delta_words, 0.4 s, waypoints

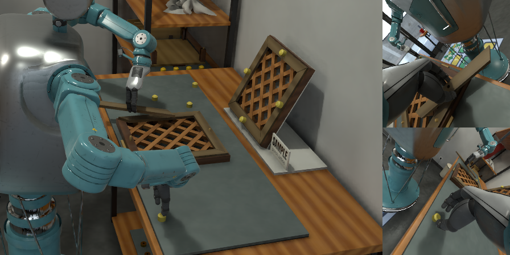R -6 907 1214, 0 100 0, -23 0 97, 32, tips 16 23 124, 24 70 125, 6 70 125. L -132 883 1731, 0 100 0, 11 0 99, 26, tips 15 -25 124, 21 -67 126, 4 -67 125. Base. Camera 965, 4 48 88, 100 -8 0

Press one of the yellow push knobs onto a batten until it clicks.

R right 0 tipaway 0 open 1i500501500m500501500 L right 10 near 68 cw 32 close 15t500486497i500509498m500504499 B500500500
